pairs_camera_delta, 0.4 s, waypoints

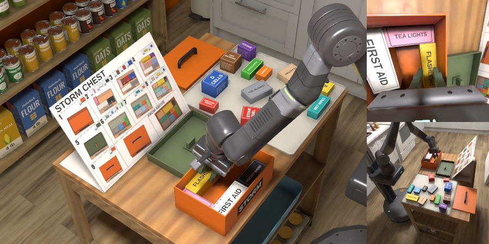R 68 146 1466, -16 58 80, -78 -57 26, 27. Camera 1215, -4 -70 -71

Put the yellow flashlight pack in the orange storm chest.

position x=-1 y=-16 z=-15 rotation rx=+0.1 ry=+0.0 rz=-0.1
